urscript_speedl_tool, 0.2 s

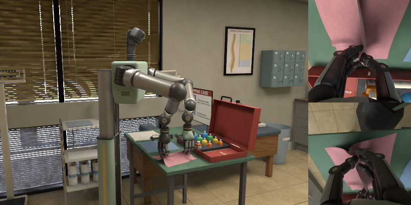R 65 588 1576, 0 100 0, -39 0 92, 0, tips 0 -12 146, 23 -3 145, 0 6 149, -23 -3 145. L 221 590 1652, 0 100 1, -38 -1 92, 0, tips 0 9 146, 23 1 145, 0 -7 149, -23 1 145. Base. Camera 631, 0 15 99, 100 0 0

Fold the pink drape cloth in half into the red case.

speedl(in_tool([-0.003, 0.003, -0.088, 0.00, 0.00, 0.00]), a=5) # right
rq_move(255) # right
set_thumb([0.000, 0.000, 0.000]) # right
set_index([0.000, 0.000, 0.000]) # right
set_middle([0.000, 0.000, 0.000]) # right
set_ring([0.000, 0.000, 0.000]) # right
speedl(in_tool([-0.002, 0.000, -0.084, 0.03, 0.00, 0.00]), a=5) # left
rq_move(255) # left
set_thumb([0.000, 0.000, 0.000]) # left
set_index([0.000, 0.000, 0.000]) # left
set_middle([0.000, 0.000, 0.000]) # left
set_ring([0.000, 0.000, 0.000]) # left
set_base([0.000, 0.000, 0.00])
